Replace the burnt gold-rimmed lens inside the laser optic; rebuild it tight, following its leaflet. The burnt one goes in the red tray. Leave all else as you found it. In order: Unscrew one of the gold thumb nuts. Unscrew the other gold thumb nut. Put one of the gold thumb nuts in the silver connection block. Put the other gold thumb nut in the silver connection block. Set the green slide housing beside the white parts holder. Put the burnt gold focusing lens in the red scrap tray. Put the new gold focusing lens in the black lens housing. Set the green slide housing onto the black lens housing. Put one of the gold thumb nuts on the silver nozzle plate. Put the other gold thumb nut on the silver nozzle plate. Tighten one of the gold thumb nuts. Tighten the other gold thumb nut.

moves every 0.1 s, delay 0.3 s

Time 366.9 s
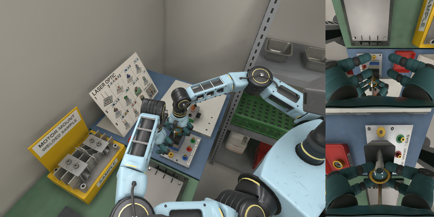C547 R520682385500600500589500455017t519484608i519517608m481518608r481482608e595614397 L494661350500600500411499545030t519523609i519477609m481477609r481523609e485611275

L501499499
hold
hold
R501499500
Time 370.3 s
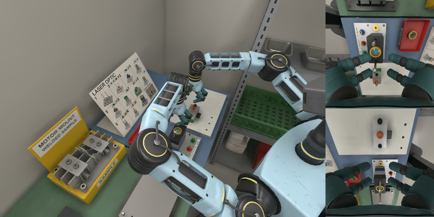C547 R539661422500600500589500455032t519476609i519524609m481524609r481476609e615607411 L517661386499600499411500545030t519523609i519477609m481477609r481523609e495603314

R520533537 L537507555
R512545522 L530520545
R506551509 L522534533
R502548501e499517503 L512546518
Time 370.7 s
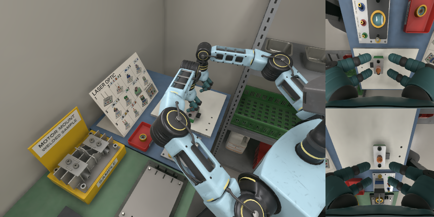C547 R549664442501600499589499455032t519476609i519524609m481524609r481476609e621611415 L530661407500600499411500545030t519523609i519477609m481477609r481523609e510605333

R500540498e497516502 L505551507502500500500
R500525498e498509500 L501548501
R500512498e498507500 L500540499
L500526498
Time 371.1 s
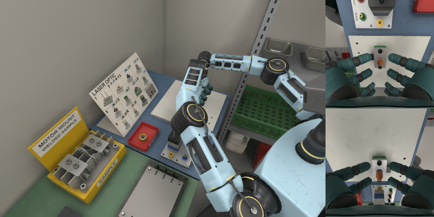C547 R553680448501600499590499455032t519476609i519524609m481524609r481476609e622618417 L538671420500600499411500545030t519523609i519477609m481477609r481523609e523614345

L500512498
hold
hold
hold
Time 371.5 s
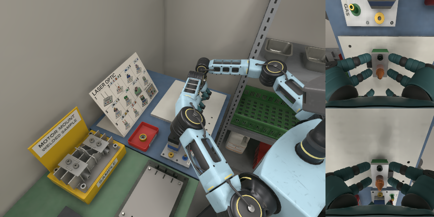C547 R552686448501600500590499455032t519476609i519524609m481524609r481476609e622620417 L539686421500600500411500546030t519523609i519477609m481477609r481523609e522620346

hold
hold
R499499497 L499499498
hold
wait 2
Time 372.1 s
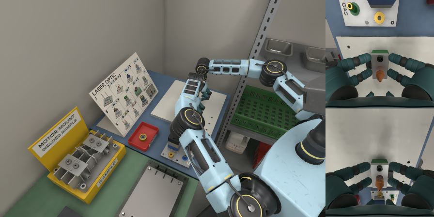C547 R553687448501600500589499455032t519476609i519524609m481524609r481476609e622620418 L539687421500600500411500545030t519523609i519477609m481477609r481523609e522621346

L500500498
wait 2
Lt500502503i500498503m500498503r500502503
L500499498t500511513i500489513m500489513r500511513
Lt500525520i500473521m500474521r500526521
Lt500536518i500465519m500466519r500534519
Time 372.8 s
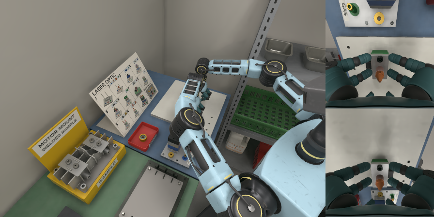C547 R552686448501600500589499455032t519476609i519524609m481524609r481476609e622620417 L538687421500600500411500545030t519523609i519477609m481477609r481523609e522621346

Lt500531509i500469510m500469510r500531510
Li500480502m500479502r500521502
Lr500510500
hold
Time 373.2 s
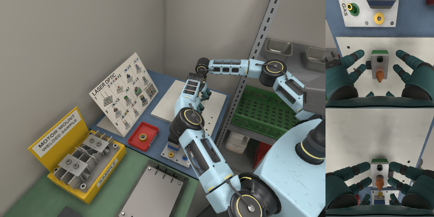C547 R552686448501600500589499455032t519476609i519524609m481524609r481476609e622620417 L538687420500600500411500545078t519548629i519454629m481455629r481545629e522621346

hold
Rt500498502i500502502m500502502r500498502
Rt500489512i500511512m500511512r500489512
Rt500476520i500526521m500526521r500474521
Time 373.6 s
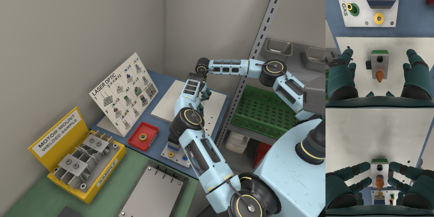C547 R552686448501600500589499455032t519476609i519524609m481524609r481476609e622620417 L538687420500600500411500545112t518566631i519434631m481434631r481566631e522621346

Rt500465518i500533519m500533519r500467519
Rt500471510i500530511m500530511r500470511
Rt500483502i500520503m500520503r500480503
hold
hold
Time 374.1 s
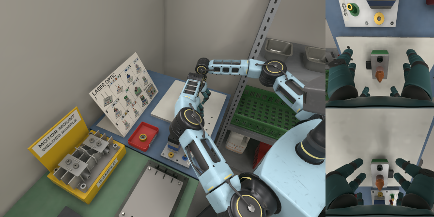C547 R552686448501600500589499455079t519451629i519546628m481546628r481454629e622620417 L538687420500600500411500545112t518566631i519434631m481434631r481566631e522621346

Rt500499500
R501505498t500511500i500488500m500488500r500512500 L500505498t500488500i500513501m500513501r500488500
R501516498 L500515498
R501526499t500511499r500510499 L500526498t500489500i500512500m500512500r500489500
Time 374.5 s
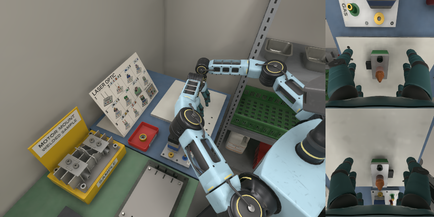C547 R552686448501600500589499455112t519435631i519566631m481566631r481434631e622620417 L538687420500600500411500545112t518566631i519434631m481434631r481566631e522621346

R501533499501501501500t500510499i500491499m500490499r500509499 L500533499t500491499i500510499m500510499r500490499
R501533499t500504499i500492499m500496499r500508499 L500532499501500499500t500495501i500507501m500507501r500493501
R501528499t500504500i500496500m500496500r500504500 L500527498t500479500i500531499m500531499r500469499
R501519498m500499500 L500518498t500494500i500507500m500508500r500493500
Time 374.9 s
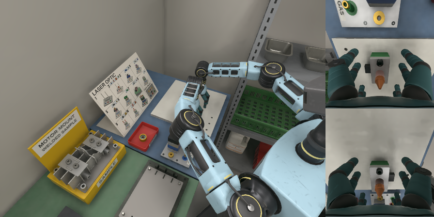C547 R552692448501600499589499455091t519447631i519554632m481554632r481446632e621622418 L538693420500600500411500545090t518553631i519447632m481447632r481554632e522623346

R500510498t500510501i500490501m500488501r500511501 L500510498t500479497i500530494m500531494r500470495
Rt500501500i500498500m500497500r500502500 Lt500509500i500487499m500487499r500513499
Rt500508500i500487500m500487500r500513500 L500501498t500510500m500485500r500514499
Rt500496499i500503499m500503499r500497499 Lm500482499r500517498
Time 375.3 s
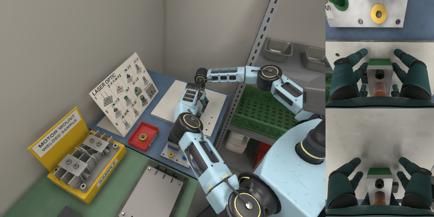C547 R553702448500600500589500455080t519452631i519549631m481550631r481451631e621627418 L538701420501600501411500545057t518539632i519465632m481465632r481536632e522628347

Rt500497500 Lm500492499r500507499
Rt500495500 Lm500507500r500492500
Rm500503500 Lm500523501r500478501
Lr500479501
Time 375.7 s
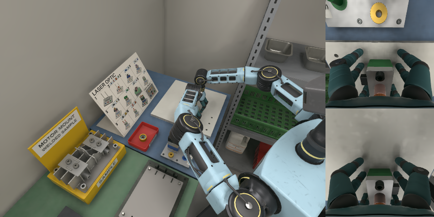C547 R552702448500600500589500455070t519456631i519542631m481542631r481458631e621628418 L538702420501600501411500545075t518546631i519455631m481452631r481548631e522629347

Lm500523498r500478498
Lm500524495r500477496
Lr500476495
hold
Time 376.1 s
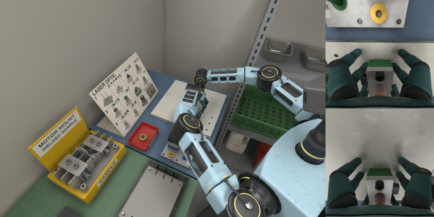C547 R552702448500600500589500455077t519453631i519547631m481547631r481454631e621628418 L538702420501600501411500545077t518547631i519453631m481467632r481535632e522629347

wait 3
Rm500486500r500515500
Rm500479501r500519501
Rm500476499r500523499
Rm500478498r500521498
Rm500476495r500524495
hold
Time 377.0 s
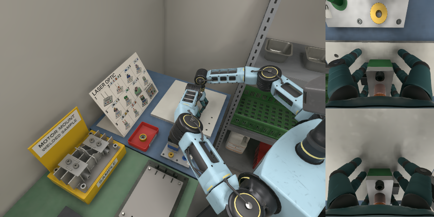C547 R552702448500600500589500455078t519453631i519547631m481537632r481463631e621628418 L538702420501600501411500545077t518547631i519453631m481467632r481534632e522629347

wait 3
R501493499 L500493498
R501485499 L500485498
R500470499500500500500 L500471498
R501457498 L500457498
R501445498 L500445498
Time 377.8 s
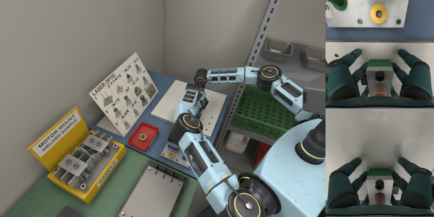C547 R552702448500600500589500455078t519453631i519547631m481533632r481466632e621628418 L538702420501600501411500545077t518547631i519453631m481467632r481534632e522628347

R501438498 L500438498
R500435498 L500435498
R500434497 L500435497
R497436492 L497436492
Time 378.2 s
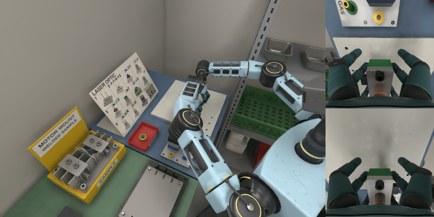C547 R552687448500600500589500455078t519453631i519547631m481533632r481467632e623622418 L538687421500600501411500545077t518547631i519453631m481467632r481534632e521622346

R494440485 L494441485
R487454471e487479488 L487454472e481472479
R481469459e485483488 L480470460
R476484450e484490489 L476484451
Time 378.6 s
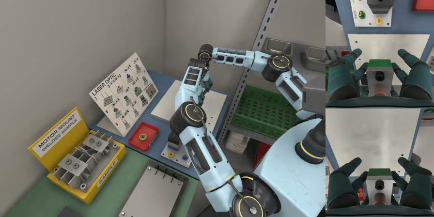C547 R552666447500600500589500455078t519453631i519547631m481533632r481467632e623613416 L538666420500600501411500545077t518547631i519453631m481467632r481534632e522612344

R474493447e482493489 L473493447
R474497446e480495488 L473497446
R474498446e478496486 L474499446
R475498446e477497485 L474499446
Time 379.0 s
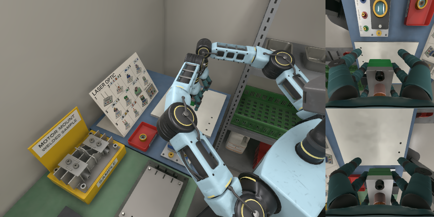C547 R545656434500600501589500455078t519453631i519547631m481533632r481467632e619607413 L531656407500600502411499546077t518547631i519453631m481467632r481534632e512603334

R475498446e475498483 L474499447
R475499447e474498481 L475499447
R476500449 L476500450
R482505460 L481506460
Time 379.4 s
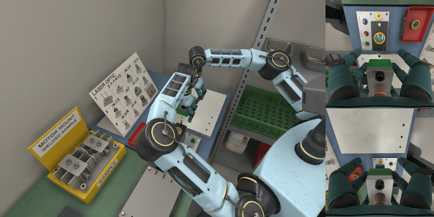C547 R536656416500600501589500454078t519453631i519547631m481533632r481467632e613604408 L522655389500600502411500546077t518547631i519453631m481467632r481534632e498600317

R489510472 L488511473
R496509486 L495510486
R500505495
hold
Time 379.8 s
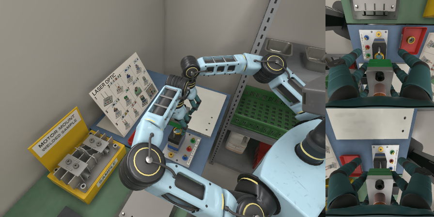C547 R527657401500600501589500454078t519453631i519547631m481533632r481467632e605604402 L513656373501600502411500546077t518547631i519453631m481467632r481534632e490602301

hold
hold
hold
hold
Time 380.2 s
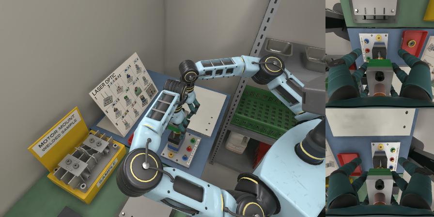C547 R526659399500600500589500454078t519453631i519547631m481533632r481467632e603605401 L512659371501600501411500546077t518547631i519453631m481467633r481534632e489603298

hold
hold
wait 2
R504498500 L503498500
hold
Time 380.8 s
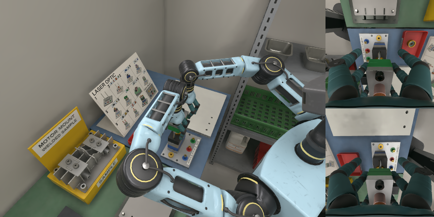C547 R526659399500600500589500455078t519453631i519547631m481533632r481467632e603605401 L512659371501600501411500546077t518547631i519453631m481467633r481534632e489604298

hold
hold
hold
R502502499 L502502500
R502506499499499501500 L503506500
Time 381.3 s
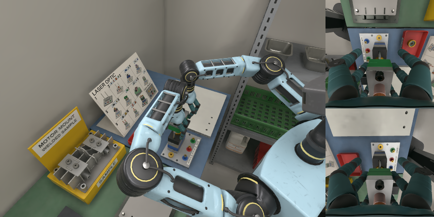C547 R527659399500600500589500454078t519453631i519547631m481533632r481466632e604605402 L513659371501600501411500546077t518547631i519453631m481467633r481534632e489603298

R502509499 L503509500
R502509499 L502510500
R502512499 L502512499
R502515499500500500500 L502515499
R502520499 L502519499
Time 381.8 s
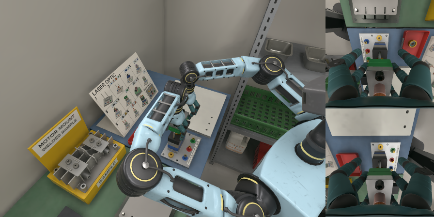C547 R527661399500600500589500455078t519453631i519547631m481533632r481467632e604605402 L513661371501600501411500546077t518547631i519453631m481467633r481534632e489604298

R502523499 L501522500
R502521499 L501522500
R502518499 L502518500
R502514499 L502514499
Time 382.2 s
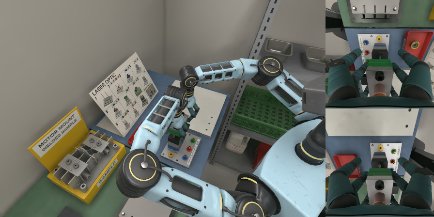C547 R527667399500600500589500455078t519453631i519547631m481533632r481467632e604608403 L513666371501600501411500546077t518547631i519453631m481467633r481534632e488606299

R502511499 L502511499
R502506499 Le501500503
hold
L502500500
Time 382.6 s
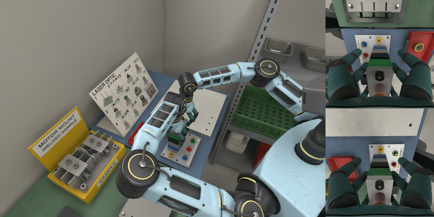C547 R527674399500600500589500455078t519453631i519547631m481533632r481466632e603611404 L513674371501600501411500545077t518547631i519453631m481467633r481534632e487609299

hold
hold
R502500499500500500500t500505500i500494500m500498499r500501499 Lt500495500i500505500m500502499r500499499
L501500500500501501500
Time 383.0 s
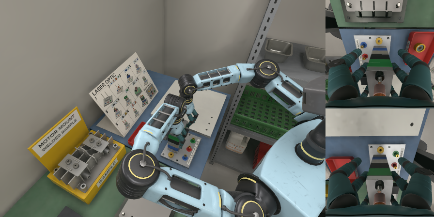C547 R527676399500600500589500455078t519453631i519547631m481533632r481466632e603612404 L513676371501600501411500545077t518547631i519453631m481467633r481534632e487609300

Rt500505500r500501499
Rt500503500i500497500m500507499r500494499 L501500500500500500500t500497500i500503500m500493499r500506499
Rm500509499 Lm500492499r500507500
R502500501r500494500 L501500498500500500500t500499500m500492499r500507500
R506500509m500503500r500498500 L497499490i500501500m500497500r500503500
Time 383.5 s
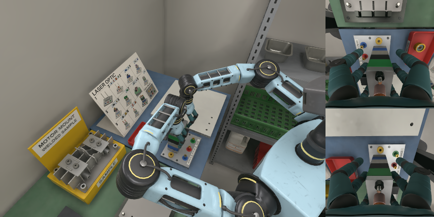C547 R527676398500600500589500455068t519458631i519542631m481534632r481464631e603612404 L513676371500600501411500546069t518542631i519457631m481466632r481535632e487609300

R510501517 L493500482499500501500r500500499
R512508521r500501500 L491507478m500501500r500499500
R512517519 L492517479
R510530512 L496530486
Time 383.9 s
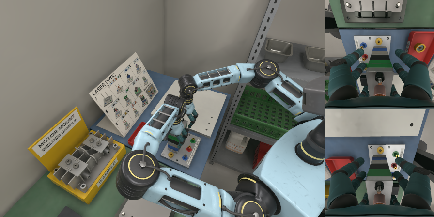C547 R527676399500600500589500455065t519459631i519541631m481541631r481459631e604612405 L513676371500600501411500546066t518541631i519459631m481458631r481542631e487609299

R507539505 L499539493
R504539500 L502539498
R503533498 L503533500
R503520498 L503521499
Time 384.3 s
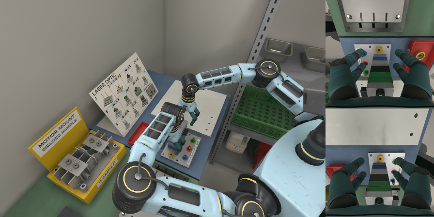C547 R531681406500600500589500455065t519459631i519541631m481541631r481459631e607614408 L509681364500600500411500546066t518541631i519459631m481459631r481541631e485612293

hold
R502502499
hold
hold
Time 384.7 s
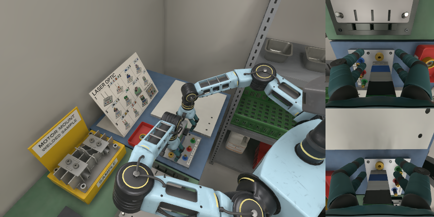C547 R532693406500600500589500455065t519459631i519541631m481541631r481459631e606619409 L510693364500600500411500546066t518541631i519459631m481459631r481541631e484616295

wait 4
R501499500
hold
hold
hold
R501505500t500512500i500488500m500488500r500512500 L501504500t500488500i500512500m500512500r500488500
R500510500 L501510500e501501506
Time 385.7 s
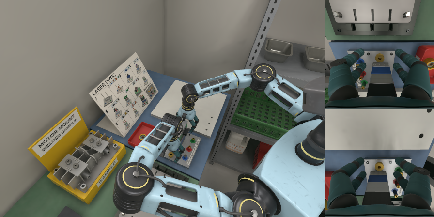C547 R532694406500600500589500455065t519459631i519541631m481541631r481459631e606620409 L510694363500600500411500546066t518541631i519459631m481459631r481541631e484617295

R500515500t500503500i500497500m500497500r500503500 L501515500t500497500i500503500m500503500r500497500
R500517500501500500500t500511497i500482496m500482496r500518496 L501516500500499500500t500488497i500518496m500519496r500482496
R501516500t500502500i500497500m500497500r500503500 L501515499t500498500i500503500m500503500r500497500
R501513499t500516496i500478494m500477494r500522494 L501512499t500485496i500522494m500521494r500478494
R501511499t500498501i500504501m500504501r500496501 L501510499t500503501i500496501m500495501r500504501
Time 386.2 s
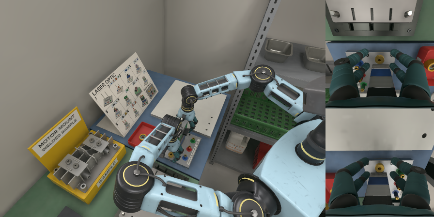C547 R531697406500600499589500455047t519469631i519532631m481532631r481468631e606621409 L510697363500600500411500546047t518531631i519468631m481468631r481532631e484617296

R501509500t500496501 L502509500m500494501
R502506500m500511503
Rm500506501 L501503500
hold
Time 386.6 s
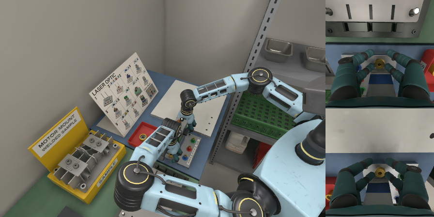C547 R531702406500600500589500455023t519479629i519518628m481518629r481482629e605624408 L510701363500600500411500545024t518521629i519482629m481481629r481518629e484619297

hold
hold
Lm500513501r500486501
Lm500523493r500477493
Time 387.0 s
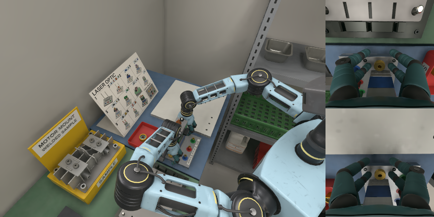C547 R531703406500600500589500455040t519472631i519528631m481529631r481472631e604625408 L510703363500600500411500545040t518528631i519472631m481472631r481528631e484619297

Rm500499500 Lm500523492r500477492
Lm500522491r500477491
Lm500522491r500478491
Lr500478490
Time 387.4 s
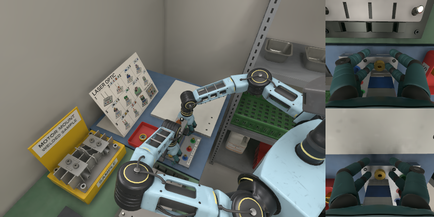C547 R531703406500600500589500455040t519472631i519528631m481529631r481472631e604625408 L510703363500600500411500545041t518528631i519472631m481480631r481519631e484619297

Lm500522490r500478490
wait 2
Rm500485500r500513501
Rm500477493r500523493
Rm500477492r500523492
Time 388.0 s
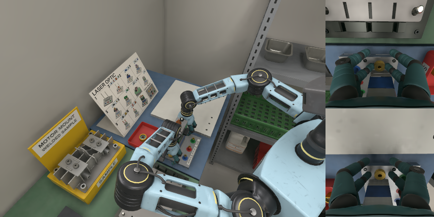C547 R531703406500600500589500455040t519472631i519528631m481528631r481472631e604625408 L510703363500600500411500545041t518528631i519472631m481481630r481518630e484619297

Rm500478491r500522491
Rm500478490r500522490
hold
hold
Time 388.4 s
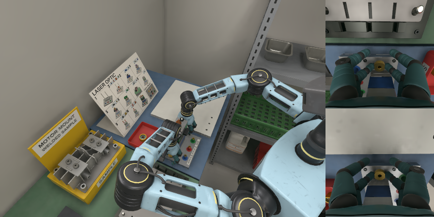C547 R531703406500600500589500455040t519472631i519528631m481519630r481481630e604625408 L510703363500600500411500545041t518528631i519472631m481481630r481518630e484619297

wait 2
R501486500 L501486499
R501472500 L501472499
R501455500 L501454499
R502443500 L501443498
R502436500e504470496 L501436499500499500500e504477489
R501434501500497499500 L501434498499497500500e505477491
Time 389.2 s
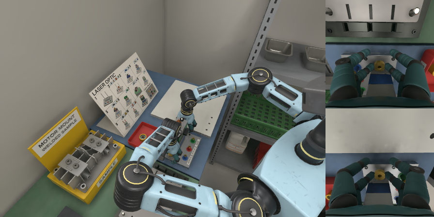C547 R531700406500600500589500455040t519472631i519528631m481519630r481481630e605623409 L510699363500600500411500545041t518528631i519472631m481481630r481518630e484618296

R499433503500491499500 L501434498499491500500e507476493
R497436502500484499500 L502436500499485500500
R493448495499478500500 L506447507499479500500
R489463487499475500500 L512462514499475500500
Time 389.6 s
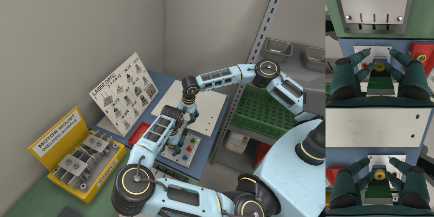C547 R531680406500600501589500455040t519472631i519528631m481519630r481481630e607613408 L509679363500600501410500544041t518529631i519472631m481481630r481518630e485611291

R486481481500475500500 L515480521500475500500
R486494478500479500500 L516493522500478500500
R490500483500486500500 L512499516500486500500
L507500508
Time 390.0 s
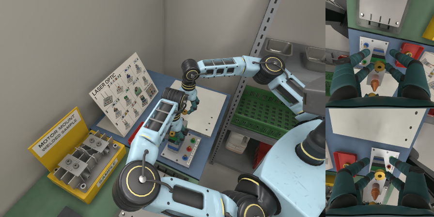C547 R529661405500600500597500476040t519472631i519528631m481519630r481481630e606607404 L511661365500600500403500524041t518529631i519472631m481481630r481518630e488604292

hold
L502499500501499500500
L502499500
hold
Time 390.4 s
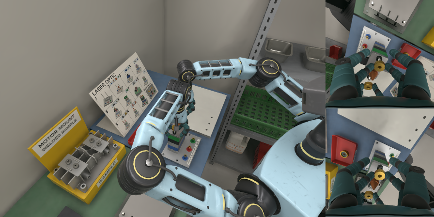C547 R524660399501600500600499496040t519472631i519528631m481519630r481481630e601607400 L515659371500600499400500504041t518529631i519472631m481481630r481518630e490601299

hold
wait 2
R503501500 L501502499500501500500
R503504501500499500500 L501505498
R503505501 L502506498
